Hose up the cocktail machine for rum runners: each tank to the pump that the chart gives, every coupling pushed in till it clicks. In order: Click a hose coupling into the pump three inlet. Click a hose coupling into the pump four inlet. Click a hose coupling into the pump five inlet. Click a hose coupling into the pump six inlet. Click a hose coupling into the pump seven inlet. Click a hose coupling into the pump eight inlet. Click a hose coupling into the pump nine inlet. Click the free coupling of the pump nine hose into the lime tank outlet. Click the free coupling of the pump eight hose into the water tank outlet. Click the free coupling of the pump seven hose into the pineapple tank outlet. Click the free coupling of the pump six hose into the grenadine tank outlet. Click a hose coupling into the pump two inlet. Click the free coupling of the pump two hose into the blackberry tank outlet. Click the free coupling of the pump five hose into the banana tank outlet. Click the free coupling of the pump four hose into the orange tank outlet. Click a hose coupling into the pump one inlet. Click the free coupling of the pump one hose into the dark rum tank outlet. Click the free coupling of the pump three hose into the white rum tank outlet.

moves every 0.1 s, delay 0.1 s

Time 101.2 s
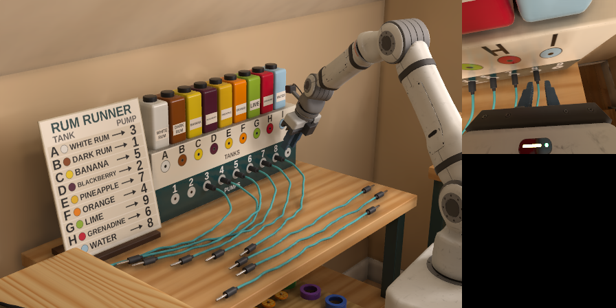C520 R542673748467587537575500566023e599579656

R540496479500532500500
R540501479500532500500
R541504478500532499500
R544504477500534499500
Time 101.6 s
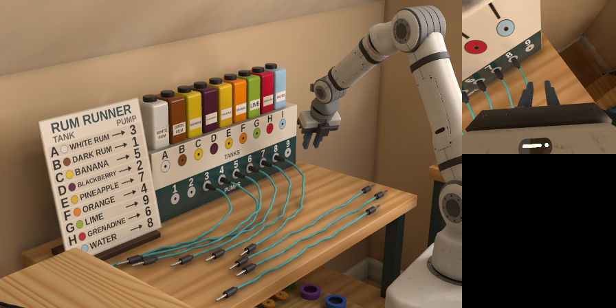C520 R558671739486587548596500527023e604570645

R547504475500536499500
R547505474500537499500
R547507473500537499500
R546509473500537499500
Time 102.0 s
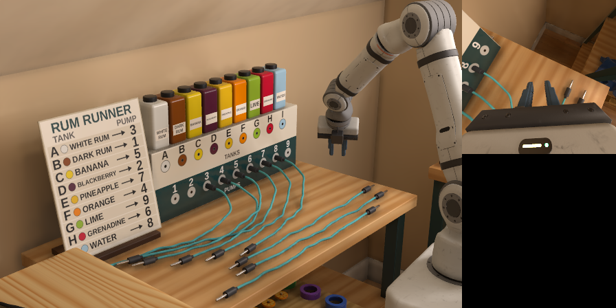C520 R577673729512587548597500476023e607565638

R542514475500533499500
R532521481500525499500
R521524487499516499500
R510522494499508500500
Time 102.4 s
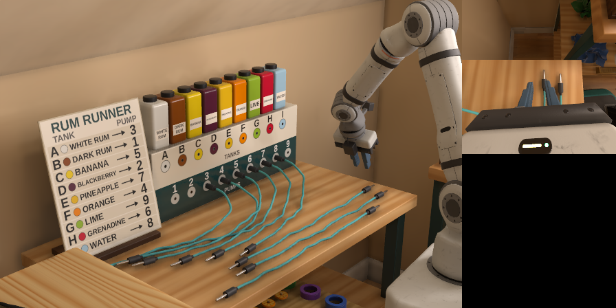C520 R593680720531587540579500438023e608565638

R504515497
R501507499
hold
hold
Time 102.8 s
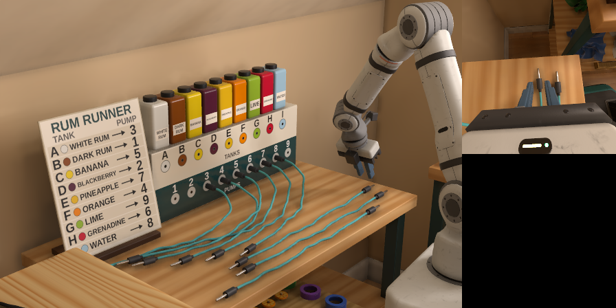C520 R595685719532587538576500435023e607567641

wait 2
R501507502
R502515503501499499500
R502521503
R501522501
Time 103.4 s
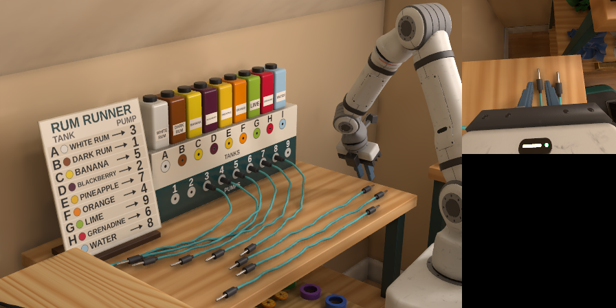C520 R595688719533587538576500435023e606568643

R502519501
R501514500
R500507500
hold
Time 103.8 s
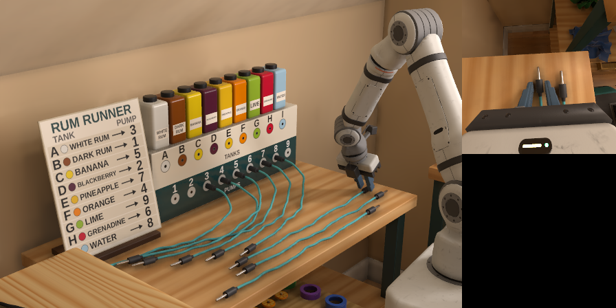C520 R595696720533586539577500436023e603572648

R500500500
hold
R500500500500500500477
hold
hold
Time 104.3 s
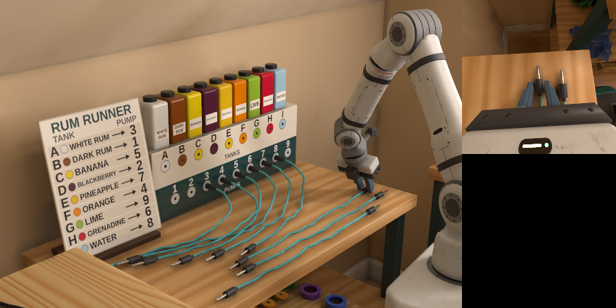C520 R595697720533586539577500436021e603572649

hold
R500498500
R500488500
R499476501
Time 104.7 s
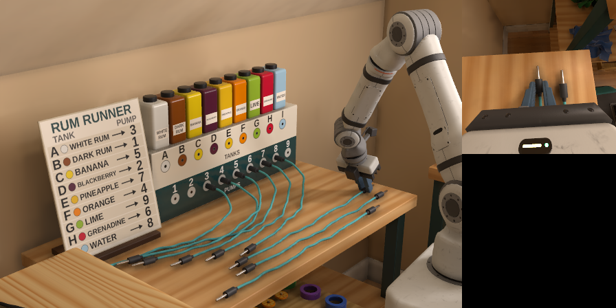C520 R595697720533586539577500436014e603572649

R496464504
R489459511500499500500
R477466524500494500500
R467477534500488500500
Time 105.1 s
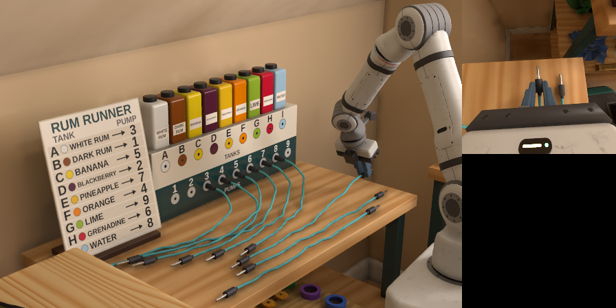C520 R593683722532586539577500436014e606567642

R466489533500478500500
R471495526500469501500
R475496522500464501500
R475497522500463501500
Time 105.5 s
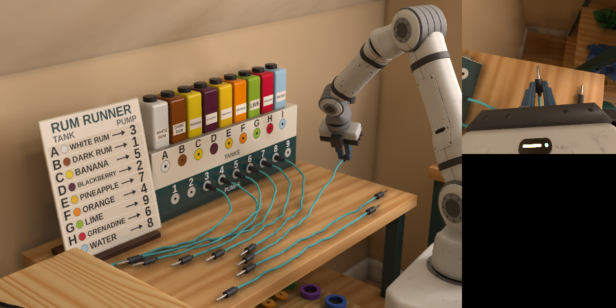C520 R580677734520587546592499461014e605569644

R477498520500466501500
R479498516500468501500
R481498515500470501500
R482499514500472500500
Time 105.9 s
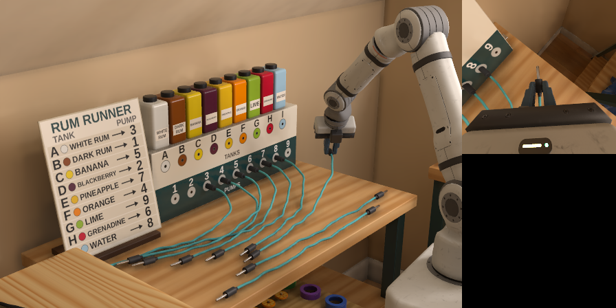C520 R570676743495587549599500510014e606570647

R482500514500473500500
R482502513500473500500
R481504513500472501500
R480507514500473501500
